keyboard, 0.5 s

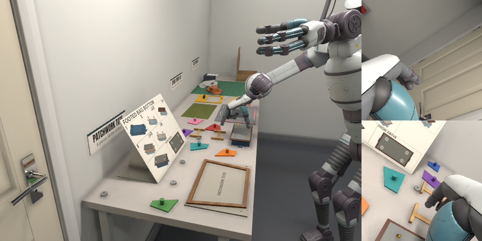R 285 531 1303, 0 100 0, -95 0 31, 82, tips 21 -12 152, 21 127 153, 8 54 93. L 222 48 742, -97 9 23, 21 -19 96, 119, tips 21 14 152, 30 -130 154, 6 -130 154. Base. Camera 636, 0 36 93, 100 1 0

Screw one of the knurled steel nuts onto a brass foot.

R> a54 r2 w46 e8 x32 thumb 0 18 1 index 0 -19 -1
